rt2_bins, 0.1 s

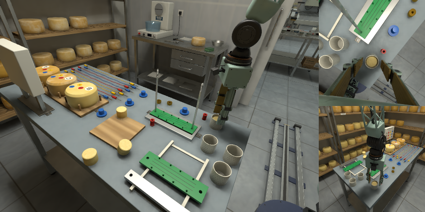R 616 76 74, 0 0 -100, 47 -88 0, 75. Base. Camera 529 717 496, 45 -70 -56, -82 -57 6

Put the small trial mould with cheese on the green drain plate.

0 128 128 124 128 128 130 146 128 128 128
